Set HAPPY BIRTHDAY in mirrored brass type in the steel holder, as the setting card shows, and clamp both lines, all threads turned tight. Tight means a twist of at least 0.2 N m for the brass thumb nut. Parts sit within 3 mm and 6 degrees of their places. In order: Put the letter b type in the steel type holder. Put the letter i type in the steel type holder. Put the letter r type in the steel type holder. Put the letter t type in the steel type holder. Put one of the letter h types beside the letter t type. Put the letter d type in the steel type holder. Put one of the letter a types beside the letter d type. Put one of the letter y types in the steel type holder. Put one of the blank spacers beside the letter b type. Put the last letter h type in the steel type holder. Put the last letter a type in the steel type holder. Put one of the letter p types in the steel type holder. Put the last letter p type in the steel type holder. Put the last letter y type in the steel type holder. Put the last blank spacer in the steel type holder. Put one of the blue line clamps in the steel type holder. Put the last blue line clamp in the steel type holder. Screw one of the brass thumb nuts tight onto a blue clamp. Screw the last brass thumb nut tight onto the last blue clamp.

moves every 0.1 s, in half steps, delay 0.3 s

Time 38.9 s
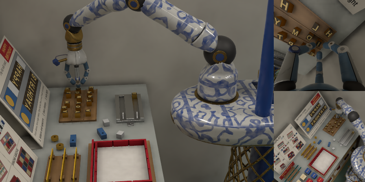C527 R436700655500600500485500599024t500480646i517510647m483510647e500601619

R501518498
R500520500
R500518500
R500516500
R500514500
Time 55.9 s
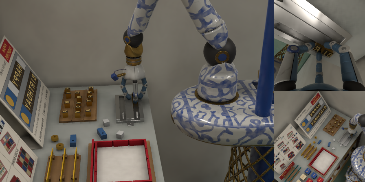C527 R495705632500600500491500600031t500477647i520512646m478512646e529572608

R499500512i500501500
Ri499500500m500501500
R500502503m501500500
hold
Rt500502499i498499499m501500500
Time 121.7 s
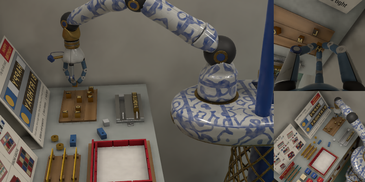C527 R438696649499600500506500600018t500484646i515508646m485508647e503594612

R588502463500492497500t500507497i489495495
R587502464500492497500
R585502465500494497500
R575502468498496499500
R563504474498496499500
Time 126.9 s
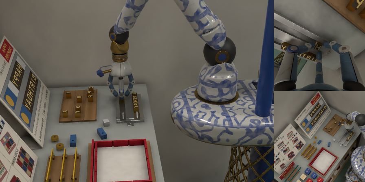C527 R481702635500600499494501600030t500477646i520512646m480511647e525575607

R423496460t500499501i500500501m499501501
R414500455
R413500453
R412502451
R411502453
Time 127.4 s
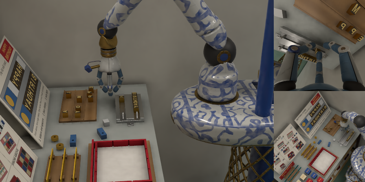C527 R466696627501600499495501600025t500479646i518510646m483510646e519579601

R413502453502502501500
R418500456
R429502461
R441504470
R456506478
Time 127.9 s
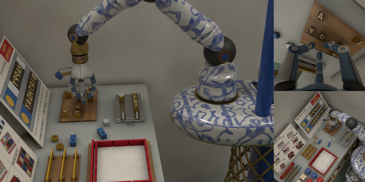C527 R442697614501600500496500600027t500478647i518510647m482511647e506591595

R472510485
R484510491
R494508498
R499504502
R502502501
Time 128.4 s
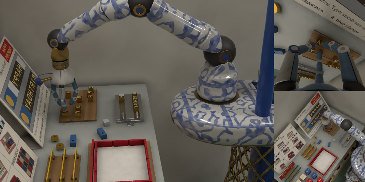C527 R429699607501600500496500600027t500478647i518510647m482511647e500599593

hold
R500500500
hold
hold
R503510500500492500500
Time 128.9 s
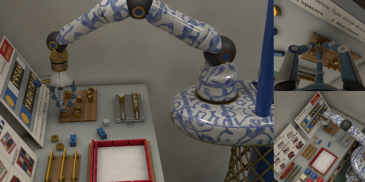C527 R429700607500600500496500600027t500478647i518510647m482511647e500600593

R503518500500486500500
R503520500500490500500
R503520500
R501518498
R500512500
R500506500
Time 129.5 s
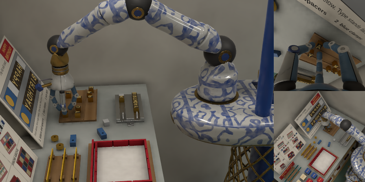C527 R430705606500600500489500599027t500478647i518510647m482511647e499601593

R500502500
hold
Rt500503500i497498500m502498500
Rt500506500i495497500m504497500
hold
Rt500506500m502499500
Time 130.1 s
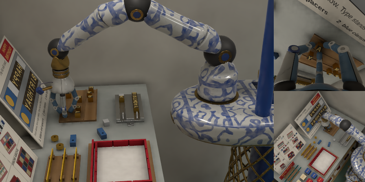C527 R430706606500600500489500599027t500478647i518510647m482511647e499602593

Rt500502499i497499499m502499499
Rt500504498i493496497m507497497
Rt500507496i489494494m511494494
Rt500509496i487493493m513493494
hold
Rm512494494
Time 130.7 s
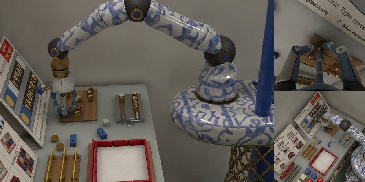C527 R430706606500600500489500599019t500484647i515509647m484509647e499602593

Rt500508496
hold
hold
R502482501
R504466501
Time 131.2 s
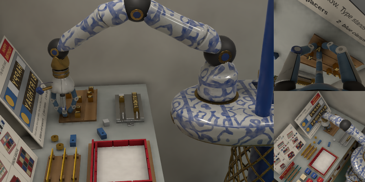C527 R430706606500600500489500599017t500484646i515508647m485508647e499602593

R514456505
R527454510
R549468521
R572488530498502499500
R586498535498504499500
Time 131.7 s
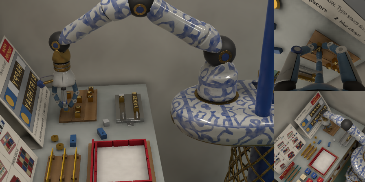C527 R434697608500600500489500599017t500484646i515508647m485508647e503595594

R594500538
R596502537501504498500
R595502536501504498500
R592502537
R589502537500504497500
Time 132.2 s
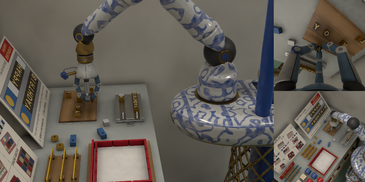C527 R456696617499600499492501600017t500484646i515508647m485508647e516581598

R578504532
R562506523
R543514516
R526520511501502498500
R511518505
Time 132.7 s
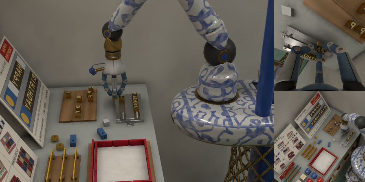C527 R479697626500600499494501600017t500484646i515508647m485508647e527573603

R503510502500500500500
R500504500
R500502500
hold
hold
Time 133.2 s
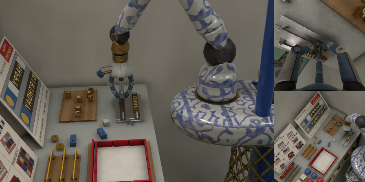C527 R482701627500600500494500600017t500484646i515508647m485508647e526574604

hold
R498506499
R498512499
R498512499
R500512500
R500510500
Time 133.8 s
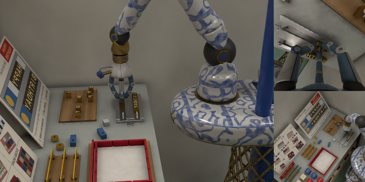C527 R482702627500600500494500600017t500484646i515508647m485508647e525574604

R500510500t500506498i491496496m509496496
Rt500502499i497498499m503499499
Rt500499500i501500500m499500500
R499500502t500499500i501501500m499501500
Rt500498500i502501500m499501500
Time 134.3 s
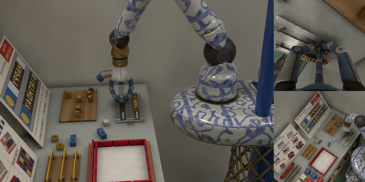C527 R482705627500600500494500600018t500484647i515508647m484508647e523576604

Rt500498500i502502500m498501500
Rt500495500i505503500m496503500
Ri505503500m495504500
hold
Ri501501500m498501500
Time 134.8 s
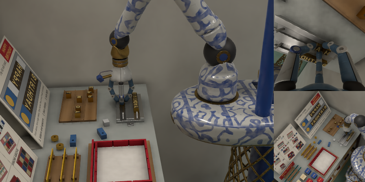C527 R482705627500600500494500600025t500480647i517510647m482510647e523576604

hold
R502500501
R502498504m501500500
R500498507
R499498512m501500500
R499500514
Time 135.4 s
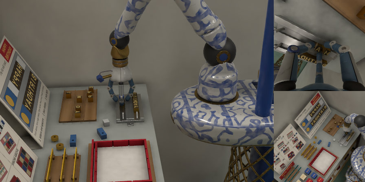C527 R482705628500600500494500600032t500477647i520512647m478512647e523576605

R499500514
R501498513
R499498512
R500500507
R500500503
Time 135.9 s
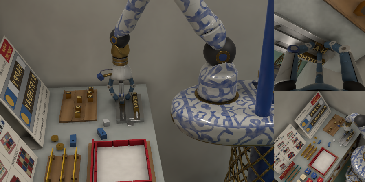C527 R482705631500600499495501600031t500477647i520512647m479512647e523576606

hold
Rt500500499
hold
R501498496
R500492493
R499482494
R497472498t500502500i498499500m502499500
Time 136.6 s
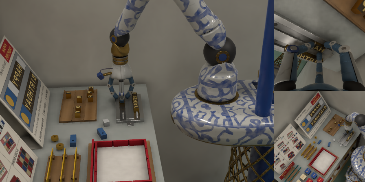C527 R482705632500600500495500600032t500476646i520512647m479512647e523576607

R486464502i496498499m503498499
R471464506t500505498i492495497m508495497
R447478509t500500501i499499500m501499500
R426492511t500503500i497498499m504498499
R417500512t500499501i504502501m497502501
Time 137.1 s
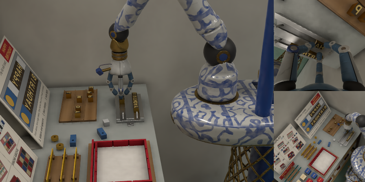C527 R479697632500600500494500600025t500479646i517510646m482510646e526574605

R419502513i503502501m498501501
R427504512
R440506511
R457508508
R472510505
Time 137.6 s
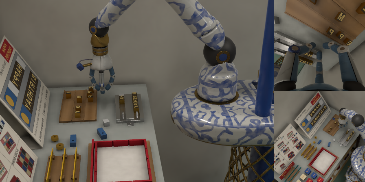C527 R457697635501600499495501600026t500479646i518510646m482510646e514583606

R486510502
R494508501
hold
R500502500
hold
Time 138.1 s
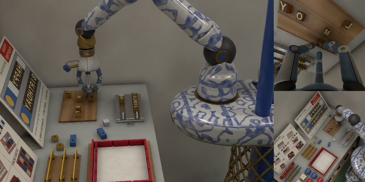C527 R450699636500600499495501600026t500479646i518511646m482510646e509588607

hold
hold
R503510500
R504520501
R502522501
R500518500
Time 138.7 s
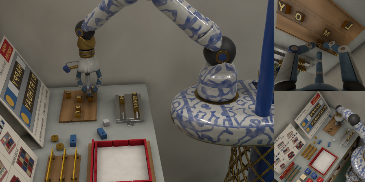C527 R450700636500600499495501600026t500479646i518511646m482510646e508588607

R500516500
R502514501
R500508500
hold
hold
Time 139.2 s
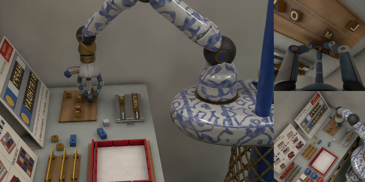C527 R451706636500600499495501600026t500479646i518511646m482510646e506590607

Rt500502500i498499500m502499500
Rt500504500i496498500m504498500
Rt500504500
Rt500504500i498499500m504498500
Rt500504500i501500500m499500500
Rt500504500
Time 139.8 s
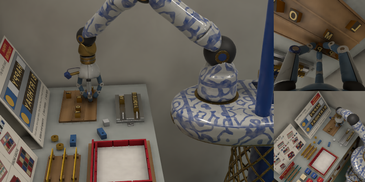C527 R451706636500600499495501600021t500483646i517510647m484509647e506591607

Rt500501499i495498498m505498498
Rt500503498i490495496m510495496
Rt500504497i489494495
Ri490495496
hold
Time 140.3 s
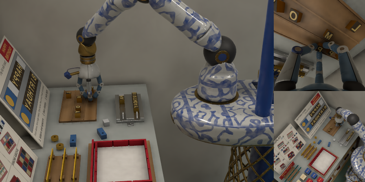C527 R451706636500600499495501600018t500485646i517509647m485508647e506591607

Ri491496496
hold
R500496500
R503484500
R506468499
R513456495
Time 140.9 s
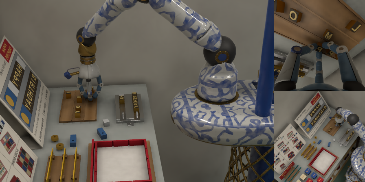C527 R451706636500600499495501600017t500485646i516508647m485508647e506590607

R528454488
R552472479
R574492469t500505498i489496495m510497496
R585500467i488495495m511496495
R587502464t500506497i487495493m513496494
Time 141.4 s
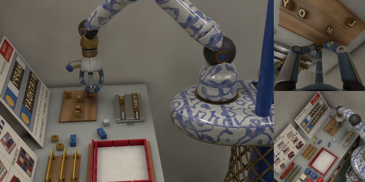C527 R458696633499600499494501600017t500485646i516508647m485508647e515582605

R577506469
R563508474
R543514482t500505498i489496495m511497495
R527520490t500503499i490497496m510497496
R511518495i491497496m509497496
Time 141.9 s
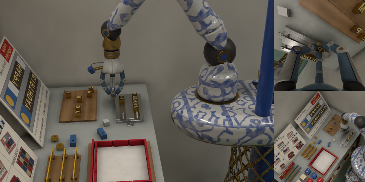C527 R479697625499600500494500600017t500486645i516508646m485508646e528573602

R503510500i490497496
R500504500
R500502500
hold
hold
